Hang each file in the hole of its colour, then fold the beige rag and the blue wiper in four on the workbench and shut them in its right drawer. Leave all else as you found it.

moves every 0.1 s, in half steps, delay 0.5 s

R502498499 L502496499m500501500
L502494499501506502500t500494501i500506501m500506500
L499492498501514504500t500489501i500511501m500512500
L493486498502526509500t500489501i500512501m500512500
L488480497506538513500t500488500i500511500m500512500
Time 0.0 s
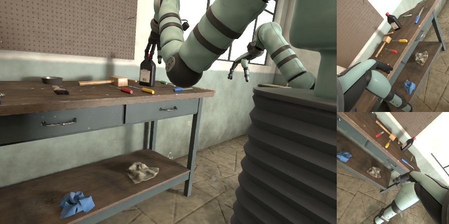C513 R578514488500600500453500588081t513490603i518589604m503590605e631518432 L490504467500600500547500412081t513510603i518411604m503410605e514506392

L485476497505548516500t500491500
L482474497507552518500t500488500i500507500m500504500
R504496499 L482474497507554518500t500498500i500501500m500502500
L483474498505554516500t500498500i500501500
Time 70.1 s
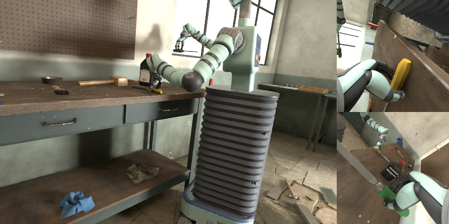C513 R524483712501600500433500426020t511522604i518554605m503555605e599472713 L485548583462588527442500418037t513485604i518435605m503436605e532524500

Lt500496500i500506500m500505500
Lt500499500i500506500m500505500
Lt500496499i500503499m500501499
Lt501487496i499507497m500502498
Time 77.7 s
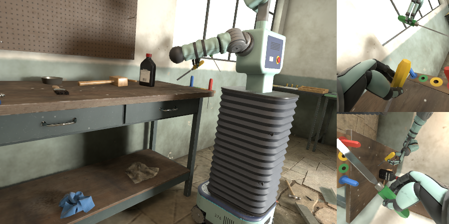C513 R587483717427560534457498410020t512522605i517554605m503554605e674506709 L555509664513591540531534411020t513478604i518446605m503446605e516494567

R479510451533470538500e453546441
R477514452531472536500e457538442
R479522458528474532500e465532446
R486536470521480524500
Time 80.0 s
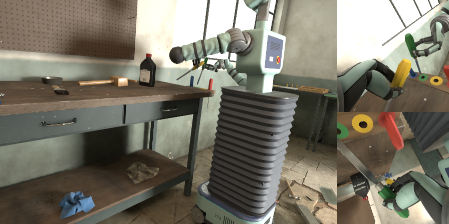C513 R574507691401486498496539408020t512522605i517554605m503554605e665539673 L555509664512591539531534411020t513478604i517446605m504446605e516494568

R491510495501502494500
R488514494502502493500
R488516494501500492500
R493516495501500494500
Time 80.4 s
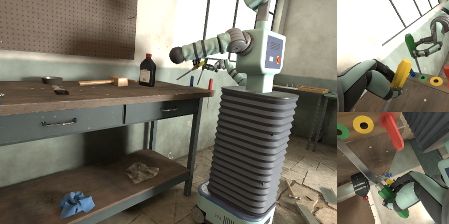C513 R574507691401486498496539408020t512522604i517554605m503554605e665539673 L555509665512591539531534411020t512478604i517446605m504446605e517495569

R499514496
R503508490
R504506486e507504492
R505504491497500500500e511502501
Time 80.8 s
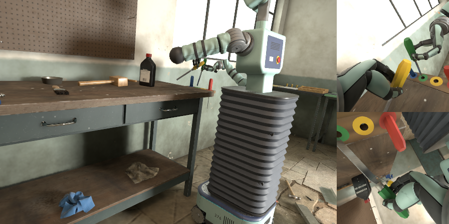C513 R572510690400490499497540409020t512522604i517554605m503554605e664539672 L555509665512591539531534411020t512478604i517446605m504446605e517495569

R504502499493500498500e508498507
R500502513490500497500e499496511
R497500522488500497500
R497500522488500497500
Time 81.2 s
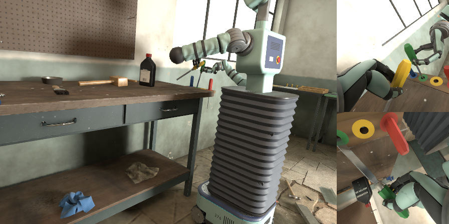C513 R571513688400492499498540409020t512522604i517554605m503554605e665540671 L555509665512591539531534411020t512478604i517446605m504446605e517495569

R498498520490500497500
hold
hold
hold
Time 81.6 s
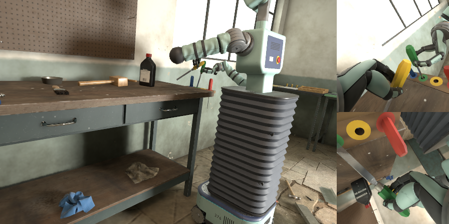C513 R571514688400494499498536407020t511522604i518554605m503554605e667539673 L555509665512591539531534411020t512478604i517446605m504446605e517495569

R501500507496500501500
R500502516492500499500
R497504522488500497500
R495508532482500497500t503520494
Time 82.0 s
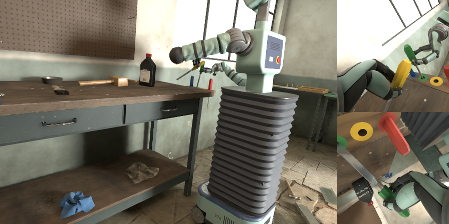C513 R570514692400495500499530405020t512522604i518554605m503554605e666539675 L555509665512591539531534411020t512478604i517446605m504446605e516495569

R494508538478500495500
R494510538478500495500
R495520532479502496500
R497532525485502497500
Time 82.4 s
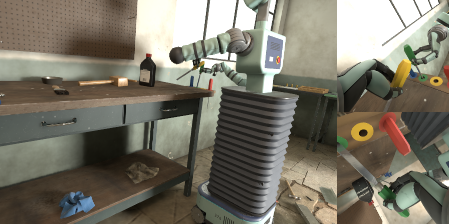C513 R570515694400496500499526403020t512522604i518554605m503554605e665538676 L555509665512591539531534411020t512478604i517446605m504446605e517495569

R500546516492500499500
R502560509
R501570504499500498500
R501568502
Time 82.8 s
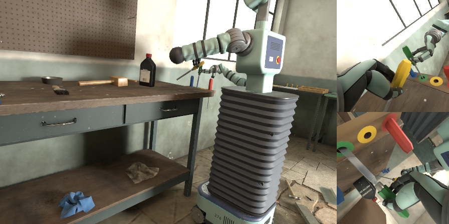C513 R568518701400499500500510401020t513522604i518554605m503554605e663535680 L555509665512591539531534411020t512478604i517446605m504446605e517495569

R503558500
R503546500
R501534502
R501524502
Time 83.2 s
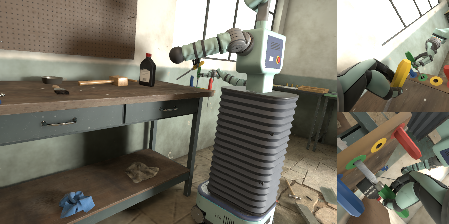C513 R568530704400500500500504400020t513522604i518554605m503554605e662536678 L555509665512591539531534411020t512478604i517446605m504446605e517495569

R501514502
R501508502t501515496i500491497m501495498
Rt500505499i500497499m500498499
Rt500499500i500501500m500501500
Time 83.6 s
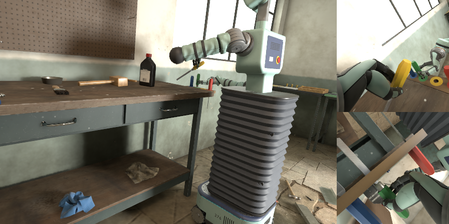C513 R568542704400500500500504400020t513522604i518554605m503554605e661537676 L555509665512591539531534411020t512478604i517446605m504446605e516495569

R503498500t500499500i500502500
Rt500499500i500502500m500502500
Rt500498500i500502500m500503500
Rt500495500i500505500m500507500
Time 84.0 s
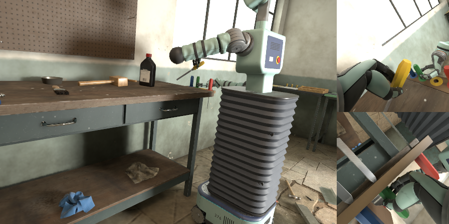C513 R567546704400500500500504400020t513521604i518554605m503554605e660537676 L555509665512591539531534411020t512478604i517446605m504446605e517495569

R501498502t500491500i500510500m500511500
Rt500493500 Li501512496m500506498
hold
Ri500503500
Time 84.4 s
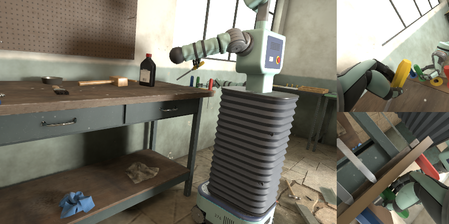C513 R568546704400501500500504400025t513519605i518557605m503556605e660537675 L555509665512591539531534411020t512478604i517446605m504446605e517495569

hold
hold
Rm501500500
hold
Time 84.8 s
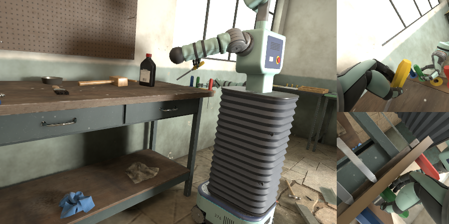C513 R568546704400501500500504400042t513512605i518566605m503566605e660537676 L555509665512591539531534411020t512478604i518446605m504446605e517495569

hold
R511494501 L505486503504498492500
R527488502 L508472507508496481500
R544482501 L511454514512496467500
R557472501 L515440519516494456500
R560456501 L518432519520492451500
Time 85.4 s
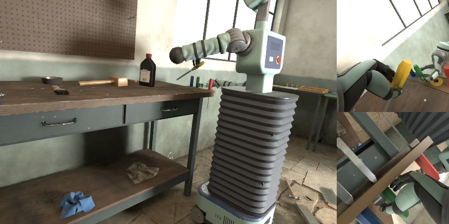C513 R568546704400501500500504400044t513511605i518567605m504567605e660537676 L555509665512591539531534411020t512478604i519446606m504446605e517495569

R555438502 L517430522522492447500
R542416502498500501500 L519436523522492447500
R532400502497502500500t500503500i500497500m500497500 L521446524522492447500
R528408506491508495500t500505500i500495500m500495500 L523466525523492446500t503480494
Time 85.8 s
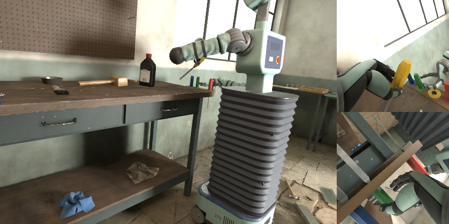C513 R576542704400501501499504400044t513511605i518567605m504567605e668539675 L558500667531582548542533416020t512478604i519446606m504446605e517495569

R527426509482516487500t500505500 L524488527523492446500
R533450512475524479500t500505500i500495500m500496500e532494502 L524510527521492450500
R535470515469530474500t500502500i500499500m500499500 L526524526518494455500
R535480518465534469500t500509498i500495499m500497499 L521540519512496467500
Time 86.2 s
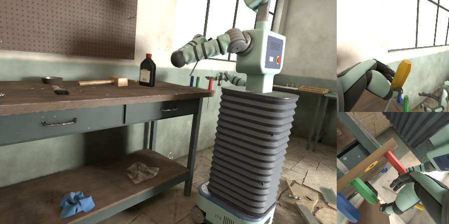C513 R586525704400502502498504400043t513511605i518567605m504567605e678537677 L562485672556556562559525423020t512478604i519446606m504445605e520502572

R535482518465534469500t500502500i500499500m500499500 L514556512508496481500
R535482518465534469500t500509498i500495499m500497499 L507566505505498491500
R533482519464534467500t500497501i500501501m500500501 L502568503
R533484519464534467500e542460530 L501560502
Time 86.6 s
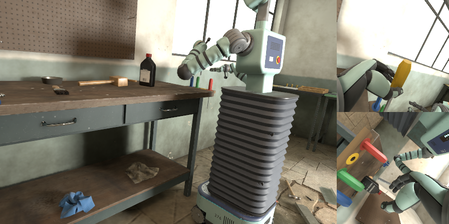C513 R592514707403519517480488403033t513517605i518562605m504562605e687535679 L567485678567521571570511430020t512478604i519446606m504445605e534521575

R535484521465534469500e539454533 L501546502
R533484522465534469500t500498500e537444540 L501526502
R532484521464534467500e535434544 L501510502t504480493
R532484521464534467500e530426545
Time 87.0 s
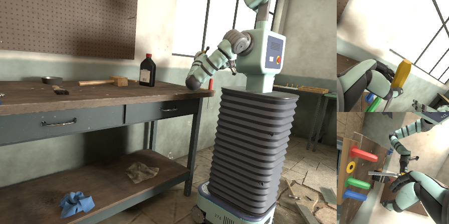C513 R599512711416545531454473415024t513522604i518558604m504560604e696532681 L569497680568511573572508431020t512478604i519446606m504445605e542530571

R531484524465536466500
R531486524465536466500
R533486525464534467500
R533486525465534469500
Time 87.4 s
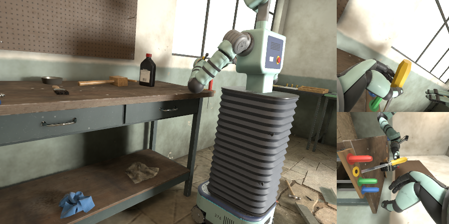C513 R608509715443575533425469442030t513518605i518560606m504561606e708517691 L569506680568511573572508431020t512478604i519446606m504446605e546533567

R531486524465534469500
R529488520469530471500
R525490518476524476500
R516494513484516487500
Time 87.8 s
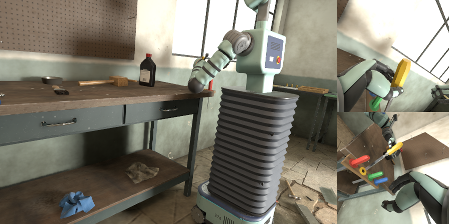C513 R616506720473594522406479472030t513518604i518560606m504561606e713498699 L569506680568511573572508431020t514478604i519446606m504446605e546533567

R508496507492508493500
hold
hold
hold
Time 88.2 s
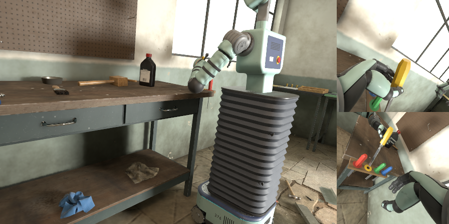C513 R623504723497600503400497497030t513518604i518560606m504561606e714481704 L569506680568511573572508431020t514478604i519446606m504446605e546533567

L504506502501500504500
L507514499503500508500
L509520498506500511500
L507522499507502512500
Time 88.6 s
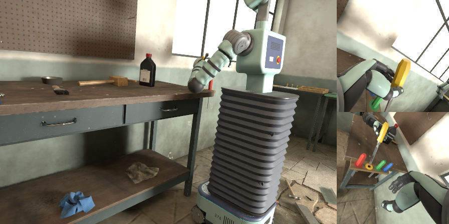C513 R623504724500600500400500501030t513518604i518560606m504561606e714479704 L569506680568511573572508431020t514478604i519446606m504446605e546533567

L504518499
L500514497501500502500t502481494i498513495m500507497
L498510491
L497506487
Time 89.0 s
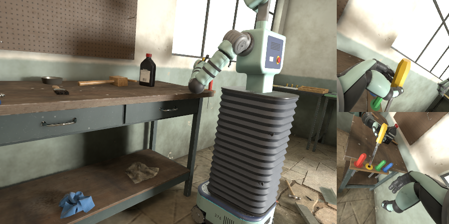C513 R623504724500600500400500501030t513518604i518560606m504561606e714479704 L570509679567513573572513432020t514478604i519446606m504446605e547534565

L499502493497500502500
L501500502494500502500
L506500513491500505500
L510500523487500506500
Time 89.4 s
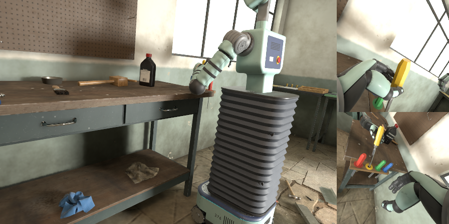C513 R623504724500600500400500501030t513518604i518560606m504561606e714479704 L570513678567514573571517431020t514478604i518446605m503446605e547535562

L510498523488500504500
L509498518492500503500
L506498511494500502500
hold
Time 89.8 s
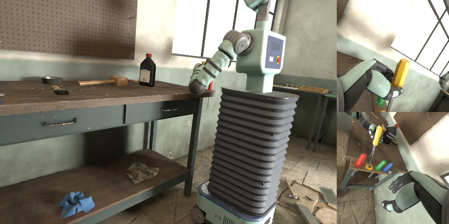C513 R623504724500600500400500501030t513518604i518560606m504561606e714479704 L570514678567518572571516431020t513478604i517446605m503446605e546534563

Lt501481494i500513496
hold
hold
L503500508497500502500
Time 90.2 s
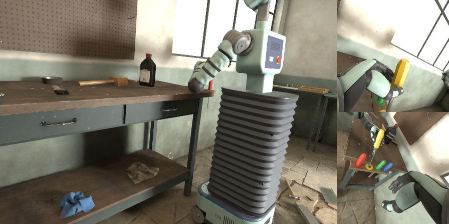C513 R623504724500600500400500501030t513518604i518560606m504561606e714479704 L572514681566524571570513430020t513478604i517446605m503446605e546533567

L507500515494500505500
L510502523489500506500e485484522
R502500503 L512506531482500507500e483480534
L514508537479500509500
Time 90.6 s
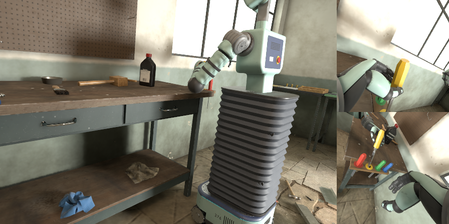C513 R623504724500600500400500501030t513518604i518560606m504561606e714479704 L572514681566524571570513430020t513478604i518446605m503446605e546533567

L517510538479500509500
L515516532482500509500
L510528525486500508500
L508544517491500505500
